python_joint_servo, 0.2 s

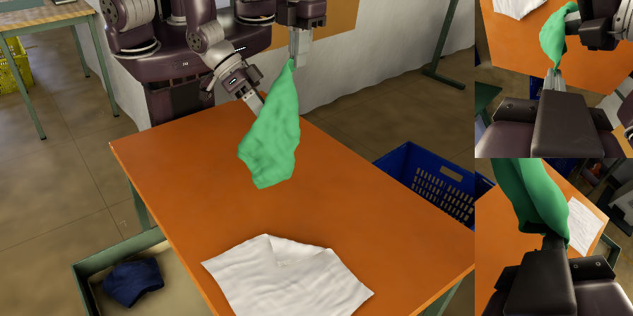R joints -20 11 37 124 -1 -39 -31, 443 -44 1046, 68 27 -68, 64 -68 37, 2. L joints -22 24 -8 111 0 47 -65, 431 38 1156, 9 -4 -99, -99 -6 -9, 2. Torso joints 803. Base. Camera 992 -461 1481, -67 41 -62, 54 84 -3
right.servo_j([-0.357, 0.200, 0.645, 2.159, -0.018, -0.687, -0.533])
right.gripper.move(0.002)
left.servo_j([-0.383, 0.414, -0.138, 1.946, 0.009, 0.818, -1.137])
left.gripper.move(0.002)
torso.move(0.803)
base.move(0.000, 0.000, 0.000)

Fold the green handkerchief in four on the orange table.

right.servo_j([-0.309, 0.121, 0.576, 2.231, -0.018, -0.481, -0.679])
right.gripper.move(0.003)
left.servo_j([-0.434, 0.382, -0.116, 2.006, 0.008, 0.786, -1.093])
left.gripper.move(0.003)
